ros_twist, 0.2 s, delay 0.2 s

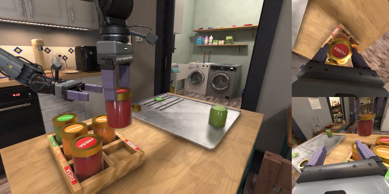R 240 3 173, 66 75 -10, 75 -66 0, 94. L 442 28 225, 0 0 -100, 68 -74 0, 72. Base. Camera 809 -109 330, -81 50 -30, 52 86 1

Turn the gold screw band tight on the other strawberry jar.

right_twist: {linear: {x: 0.000, y: 0.000, z: 0.000}, angular: {x: 0.00, y: 0.00, z: 0.00}}
right_gripper: {position: 0.094}
left_twist: {linear: {x: 0.000, y: -0.002, z: -0.001}, angular: {x: 0.00, y: 0.00, z: 0.00}}
left_gripper: {position: 0.059}
cmd_vel: {linear: {x: 0.000, y: 0.000}, angular: {z: 0.00}}
